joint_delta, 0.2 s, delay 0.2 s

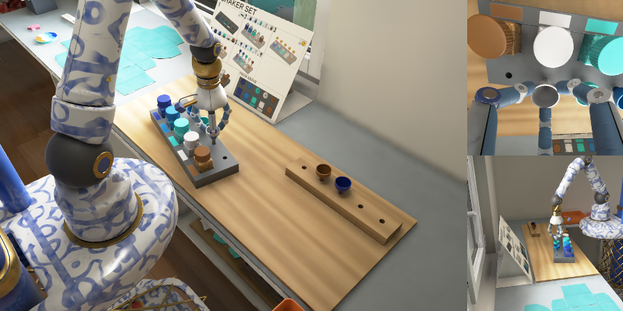R joints -22 29 -5 119 3 33 -40, 438 116 99, 0 -2 -100, 57 82 -2, 33, tips 0 -24 145, 21 12 146, -21 13 146. Torso joints 506. Base. Camera -60 -558 798, 47 55 -69, 75 -66 -2

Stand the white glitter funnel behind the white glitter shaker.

R498525498502508473493485t500513495i479491490m522491489 B500500500
